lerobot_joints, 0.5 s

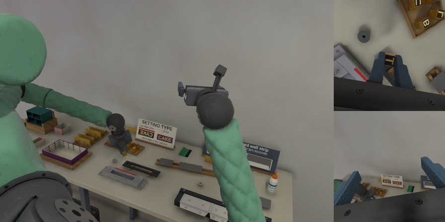R joints 45 25 -15 141 -126 72 22, 618 -66 592, 64 77 -7, 76 -64 -5, 110. L joints 70 72 -92 122 -124 72 -55, 644 415 83, 26 11 -96, 90 -39 20, 17. Torso joints 767. Camera 24 -533 859, 63 65 -43, 73 -68 4
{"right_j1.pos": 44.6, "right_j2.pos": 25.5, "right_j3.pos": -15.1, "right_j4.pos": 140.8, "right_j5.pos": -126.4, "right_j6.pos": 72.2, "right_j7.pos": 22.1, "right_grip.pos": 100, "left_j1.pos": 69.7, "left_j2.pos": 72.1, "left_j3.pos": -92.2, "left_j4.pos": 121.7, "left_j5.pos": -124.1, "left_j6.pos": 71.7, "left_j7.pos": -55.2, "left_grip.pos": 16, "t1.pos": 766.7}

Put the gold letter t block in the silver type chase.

{"right_j1.pos": 44.8, "right_j2.pos": 25.4, "right_j3.pos": -15.2, "right_j4.pos": 140.8, "right_j5.pos": -126.4, "right_j6.pos": 72.3, "right_j7.pos": 22.2, "right_grip.pos": 100, "left_j1.pos": 70.4, "left_j2.pos": 59.9, "left_j3.pos": -91.6, "left_j4.pos": 121.2, "left_j5.pos": -113.9, "left_j6.pos": 93.2, "left_j7.pos": -21.1, "left_grip.pos": 0, "t1.pos": 765.5}
